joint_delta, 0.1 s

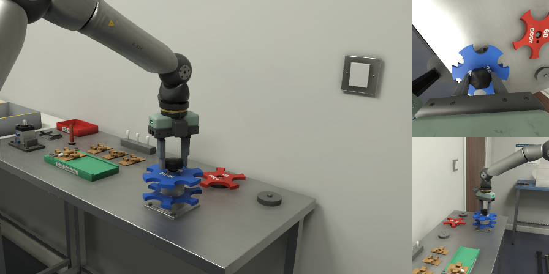R joints -17 29 -23 93 13 60 104, 580 -1 119, 1 0 -100, 91 -40 0, 48. Torso joints 472. Base. Camera -113 -629 465, 76 58 -29, 62 -79 4

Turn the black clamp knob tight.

R454513434498538507763490 B500500500
